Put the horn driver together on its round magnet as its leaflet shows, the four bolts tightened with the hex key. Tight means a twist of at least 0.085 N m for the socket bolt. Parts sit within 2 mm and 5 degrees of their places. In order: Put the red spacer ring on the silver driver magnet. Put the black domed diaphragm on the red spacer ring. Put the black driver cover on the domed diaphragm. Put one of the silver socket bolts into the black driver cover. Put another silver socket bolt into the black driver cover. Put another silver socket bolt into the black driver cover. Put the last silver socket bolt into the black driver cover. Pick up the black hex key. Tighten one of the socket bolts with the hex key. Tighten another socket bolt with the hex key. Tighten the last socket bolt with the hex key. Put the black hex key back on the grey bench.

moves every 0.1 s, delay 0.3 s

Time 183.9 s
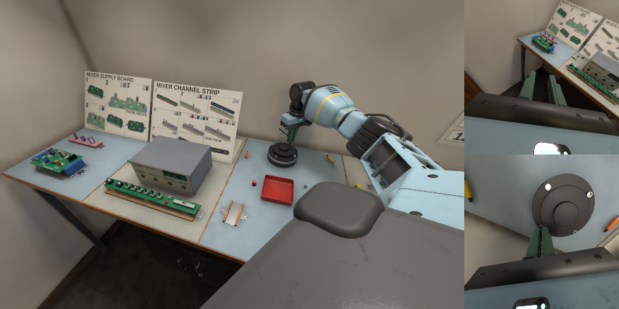C541 R564618411499600500407499463004e588566337 L360571264472541587595500531025e387562141 E460540

hold
R500497500
R500494500500496500500
R499495500500480500500
R499499500500462500500
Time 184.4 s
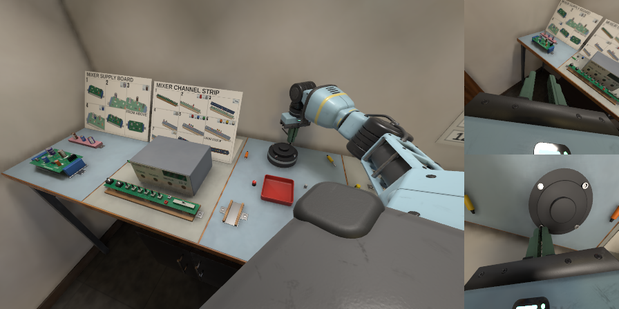C541 R564618412499600500402499479004e588566337 L360571264472541587595500531025e387562141 E460540

R499501499499454500500e500496500
R500500499499453500500
R500500499500453500500
R499501499500453500500
R500500499499453500500
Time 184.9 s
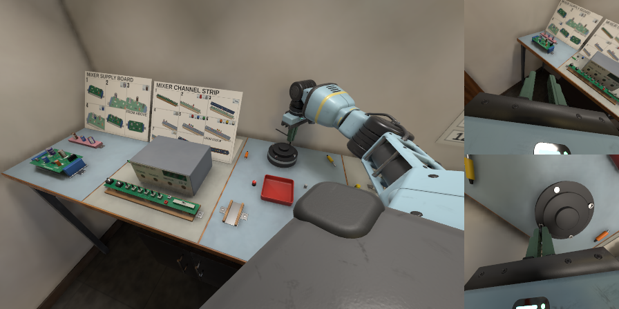C541 R563617411499600500423500436004e588565338 L360571264472541587595500531025e387562141 E460540

R500500499499453500500
R500500499500453500500
R500500499500453500500
R501500499499452500500
R501501499499456500500
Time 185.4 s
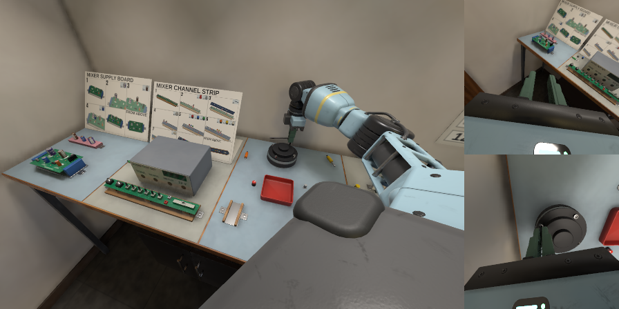C541 R563617411499600499502499400004e588565338 L359572264472541587595500531025e387562141 E460540

R500503500500473500500
R500504500500491500500
R500502500500498500500
R500501500
hold
